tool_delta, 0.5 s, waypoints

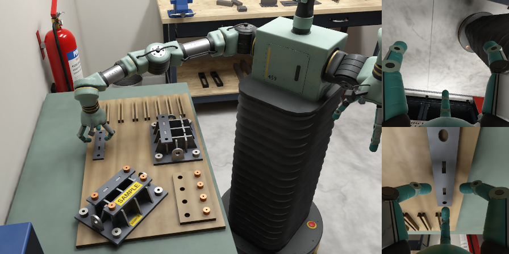R -360 857 1097, -2 98 18, -93 -9 37, 57, tips 0 -36 137, 31 18 138, -32 19 137. L 458 567 760, 0 100 0, -76 0 65, 142, tips 0 82 147, 71 -41 147, -71 -41 147. Base. Camera 1753, 0 60 80, 100 1 0

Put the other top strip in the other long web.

R503496529499499500499t500500500i500500500m500500500 L499499500 B500500500
